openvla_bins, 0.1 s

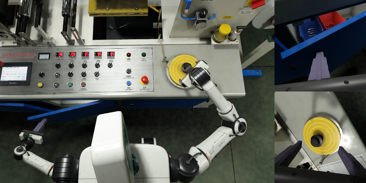R 277 -103 1073, 8 -17 98, -65 74 18, 115. L -603 190 1320, 16 -57 80, 98 19 -5, 0. Camera 1984, -1 -24 -97

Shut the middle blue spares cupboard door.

128 128 128 128 128 128 229 125 116 131 128 128 129 0
